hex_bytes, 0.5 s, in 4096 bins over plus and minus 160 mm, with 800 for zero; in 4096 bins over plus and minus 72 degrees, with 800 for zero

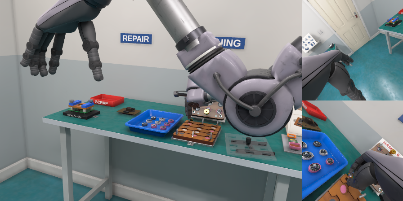R 192 364 1153, 6 98 17, 5 -18 98, 14, tips 15 32 125, 22 62 125, 5 61 125, -11 40 66, -27 38 59. L -145 73 475, 0 100 0, 91 0 -41, 96, tips 15 12 123, 26 -105 124, 5 -106 125, -16 -106 122, -40 -102 103. Base. Camera 421, 1 25 97, 100 -4 0

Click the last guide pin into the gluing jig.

8077A782D79B81F80CDAD800800800800800800800800800800800800800800800800800800800800800000800800800800800800800800800800800800800800800800800800
